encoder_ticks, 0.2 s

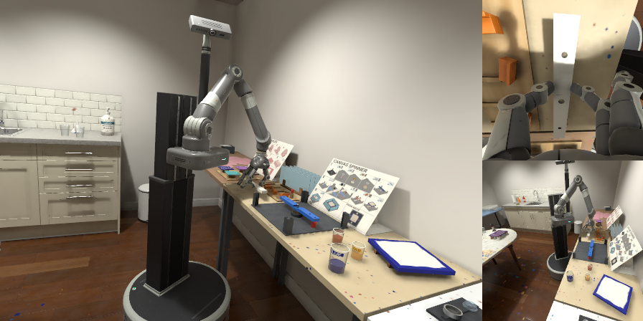R joints -96 36 -37 129 37 35 141, 237 352 61, -2 -3 -100, -60 -80 3, 27, tips 0 -27 175, 30 103 173, 0 24 177, -30 101 174. Torso joints 811. Base. Camera 961 -1026 516, -51 83 -20, 84 54 10
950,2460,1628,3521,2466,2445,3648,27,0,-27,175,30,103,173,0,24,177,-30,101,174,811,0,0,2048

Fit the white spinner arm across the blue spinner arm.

917,2401,1559,3515,2352,2521,3654,13,0,-6,167,30,108,169,0,-7,164,-30,97,175,811,0,0,2048
